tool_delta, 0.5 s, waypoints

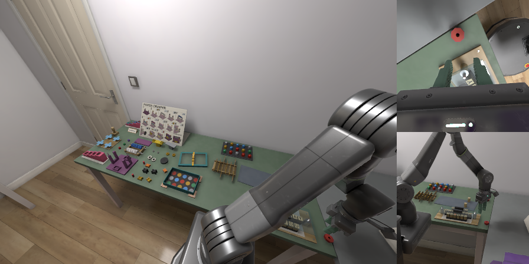R 549 655 207, 0 100 0, -70 0 -72, 38. Base. Camera 751, 0 60 80, 100 0 0

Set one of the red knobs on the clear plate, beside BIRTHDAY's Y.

R540489554500501511500 B500500500
